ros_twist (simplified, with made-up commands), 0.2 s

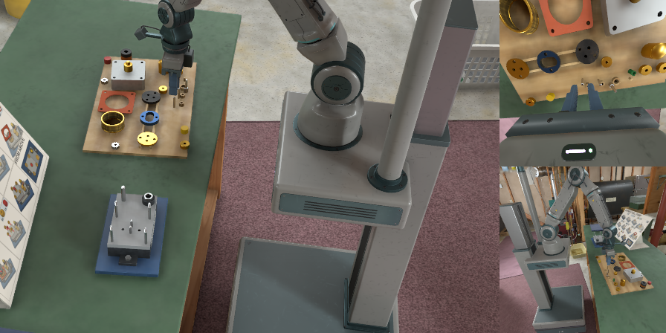R 450 -146 73, 1 1 -100, 0 -100 -1, 19. Base. Camera 194 1416 1286, 2 -73 -68, -99 -10 8

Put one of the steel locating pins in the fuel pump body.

twist: {linear: {x: 0.005, y: 0.001, z: -0.038}, angular: {x: 0.00, y: 0.00, z: 0.00}}
gripper: {position: 0.019}
cmd_vel: {linear: {x: 0.000, y: 0.000}, angular: {z: 0.00}}
